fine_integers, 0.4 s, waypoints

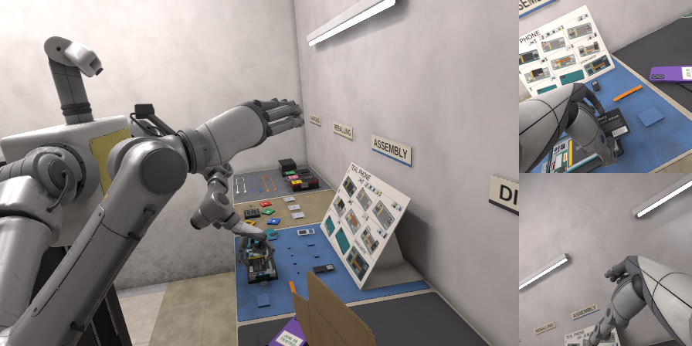R 508 -223 552, 36 90 -24, 88 -24 41, 104, tips 9 -10 133, 25 112 135, 7 113 135, -11 113 131. L 433 95 69, 0 -21 -98, -100 -8 2, 31, tips 14 -18 123, 17 -82 124, 7 -48 68, -11 -46 60. Base. Camera 512 -777 628, -4 96 -28, 99 0 -13
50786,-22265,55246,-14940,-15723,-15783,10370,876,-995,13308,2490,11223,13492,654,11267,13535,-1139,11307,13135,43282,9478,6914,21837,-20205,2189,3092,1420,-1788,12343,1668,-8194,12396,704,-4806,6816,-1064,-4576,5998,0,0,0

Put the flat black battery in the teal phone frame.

50762,-22221,55247,-14941,-15714,-15784,10370,877,-993,13308,2491,11221,13493,655,11266,13535,-1140,11305,13136,43586,17058,4600,22354,-19992,1710,1562,1511,-2703,12163,1767,-7368,12190,706,-4808,6806,-1060,-4499,6060,1,-9,-1
